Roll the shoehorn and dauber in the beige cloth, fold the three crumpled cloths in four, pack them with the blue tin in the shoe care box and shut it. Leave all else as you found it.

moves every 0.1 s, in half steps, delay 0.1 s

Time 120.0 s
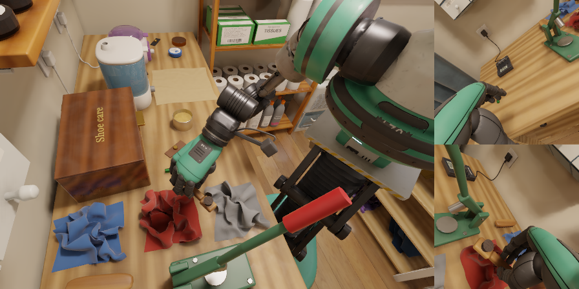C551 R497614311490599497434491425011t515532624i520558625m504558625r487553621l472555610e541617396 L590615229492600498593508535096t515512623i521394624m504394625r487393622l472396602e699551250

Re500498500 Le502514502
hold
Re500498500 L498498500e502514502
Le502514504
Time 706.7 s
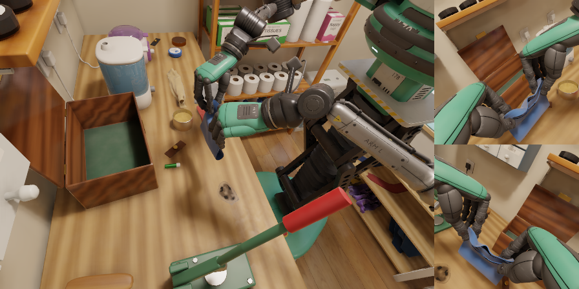C551 R506595361499595470418482446001t516537626i522553626m503553626r487547621l473549609e560567466 L513596340484596525598518496000t515462626i521447627m504448626r488453622l472451609e613566276

Re490524499 Le491522495
R496496502e488528499 L498496496e489528495
Re486528497 Le487530495
Re484530498 Le487530493
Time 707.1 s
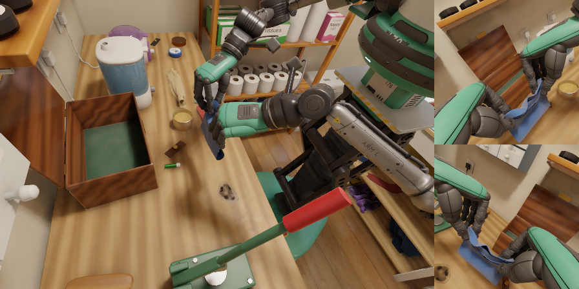C551 R506595361499595470418482446001t516537626i522553626m503553626r487547621l473549609e558572466 L513596340484595525598518496000t515462626i521447627m504448626r488453622l472451609e612572276

Re484532498 Le485530493
Re484532496 Le483532494
Re482532496 Le484532496
Re481530494 Le484532496
